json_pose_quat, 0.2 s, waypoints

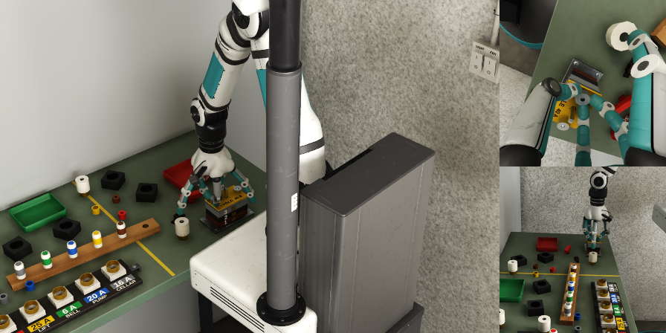R 420 -83 84, 0 0 -100, 86 -52 0, 18, tips 0 -16 146, 89 -29 145, 11 13 146, -10 15 146, -89 -29 145. Base. Camera -748 928 1250, 59 -57 -57, -70 -71 -1
{"arm": {"position": [0.420, -0.083, 0.084], "rotation": [0.000, -0.870, -0.492, 0.002], "gripper": 0.018, "thumb": [0.000, -0.016, 0.146], "index": [0.089, -0.029, 0.145], "middle": [0.011, 0.013, 0.146], "ring": [-0.010, 0.015, 0.146], "little": [-0.089, -0.029, 0.145]}, "base": [0.000, 0.000, 0.000]}

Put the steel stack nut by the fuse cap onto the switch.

{"arm": {"position": [0.419, -0.083, 0.088], "rotation": [0.001, -0.869, -0.495, 0.002], "gripper": 0.019, "thumb": [0.000, -0.016, 0.145], "middle": [0.010, 0.014, 0.146], "ring": [-0.011, 0.015, 0.146], "little": [-0.090, -0.029, 0.145]}, "base": [0.000, -0.001, 0.000]}
